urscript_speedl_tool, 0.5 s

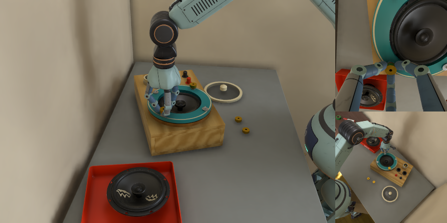R -8 549 794, 0 100 0, 96 0 -27, 19, tips 0 -18 146, 15 9 146, -15 8 146. Base. Camera 688, 0 58 82, 100 -1 0

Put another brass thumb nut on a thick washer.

speedl(in_tool([0.000, -0.001, 0.004, 0.00, 0.00, 1.72]), a=5)
rq_move(248)
set_thumb([0.000, 0.000, 0.000])
set_index([0.000, 0.000, 0.000])
set_middle([0.000, 0.000, 0.000])
set_base([0.000, 0.000, 0.000])
